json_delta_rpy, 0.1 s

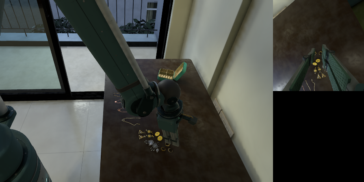R 691 123 74, 25 7 -97, -48 -85 -19, 30. Camera 451 -362 806, 9 73 -68, 100 -8 5

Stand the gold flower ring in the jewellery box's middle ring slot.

{"arm": {"position": {"x": -1.8, "y": -8.4, "z": -1.3}, "rotation": {"roll": -0.9, "pitch": 0.3, "yaw": 2.9}}}
